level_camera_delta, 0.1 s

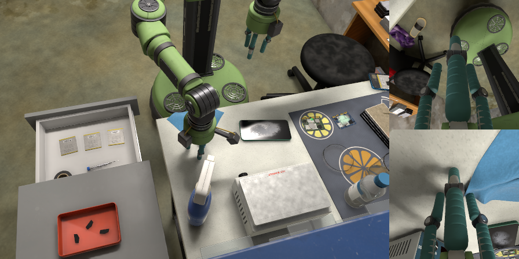R 49 778 402, 1 100 -1, -25 1 97, 40. L 215 658 686, 0 100 -1, -100 0 -7, 46. Camera 1051, 5 86 51, 100 -5 0

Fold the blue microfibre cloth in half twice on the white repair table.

R500501498499500500499 L500500500500500500500
